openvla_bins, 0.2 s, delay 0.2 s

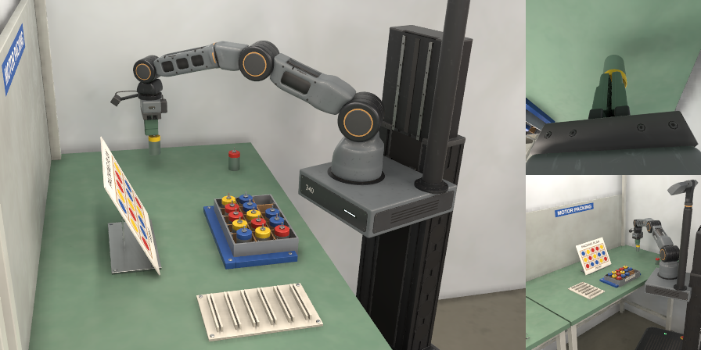R -335 -134 1903, -3 92 40, -25 -39 88, 2. Base. Camera 770, 3 -92 -40

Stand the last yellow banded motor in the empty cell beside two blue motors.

154 135 102 128 128 128 1 128 128 128
